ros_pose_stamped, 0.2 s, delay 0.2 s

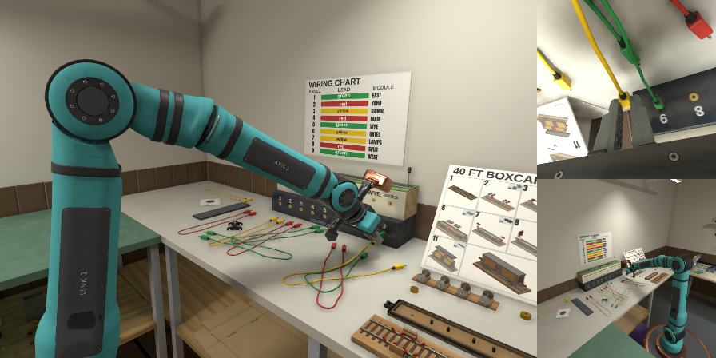R 546 -557 60, 49 -51 -71, 72 69 -1, 11. Camera -335 -447 417, 95 22 -21, 22 -97 0
pose: {position: {x: 0.5456, y: -0.5568, z: 0.0602}, orientation: {x: 0.361, y: 0.850, z: -0.153, w: 0.350}}
gripper: {position: 0.0108}

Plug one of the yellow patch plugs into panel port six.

pose: {position: {x: 0.6173, y: -0.4817, z: 0.0791}, orientation: {x: 0.312, y: 0.869, z: -0.129, w: 0.362}}
gripper: {position: 0.0000}
